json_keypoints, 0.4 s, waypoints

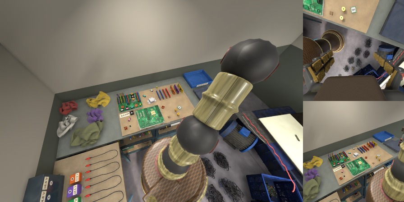R 130 -495 320, 0 0 -100, 0 -100 0, 132. Base. Camera 31 150 1044, 46 -37 -81, -63 -78 0
{"arm": {"points": [130.1, -494.9, 440.1, 129.7, -419.3, 319.8, 129.7, -571.2, 320.3]}, "base": [0.0, 0.0, 0.000]}

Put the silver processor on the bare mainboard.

{"arm": {"points": [129.5, -502.7, 436.9, 129.3, -426.6, 317.0, 129.3, -578.5, 316.8]}, "base": [-4.5, -67.6, 0.000]}
